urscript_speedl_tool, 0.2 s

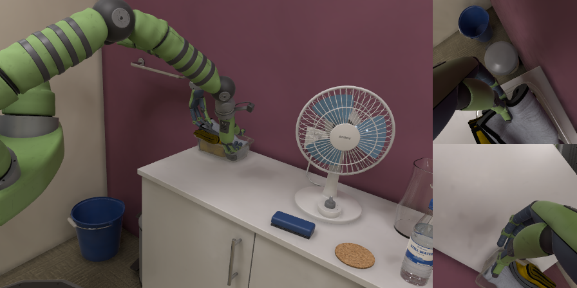R 117 486 1263, 43 46 78, -28 89 -37, 32, tips 15 17 147, 23 64 144, 6 64 144. L 10 526 1499, 54 77 -34, 61 -64 -47, 9, tips 10 -35 145, 16 -55 147, 6 -62 143. Camera 1429, 3 38 93, 100 -7 0

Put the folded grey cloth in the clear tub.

speedl(in_tool([-0.001, -0.090, -0.147, 0.00, 0.00, 0.00]), a=5) # right
rq_move(186) # right
set_thumb([0.000, 0.000, 0.000]) # right
set_index([0.000, 0.000, 0.000]) # right
set_middle([0.000, 0.000, 0.000]) # right
speedl(in_tool([0.000, 0.000, 0.000, 0.00, 0.00, 0.00]), a=5) # left
rq_move(255) # left
set_thumb([0.000, 0.000, 0.000]) # left
set_index([0.000, 0.000, 0.000]) # left
set_middle([0.000, 0.000, 0.000]) # left
